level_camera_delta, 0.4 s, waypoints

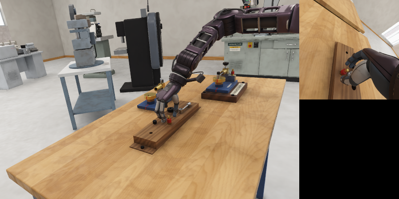R 38 317 670, 0 100 -1, -89 0 -45, 31, tips 13 17 105, 20 60 106, 6 61 105, -9 34 55, -18 33 50. Camera 379, -3 35 94, 100 10 0

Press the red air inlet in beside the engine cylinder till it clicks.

R499512500500500501484t500508500i500489500m500492500r500500500l500500500
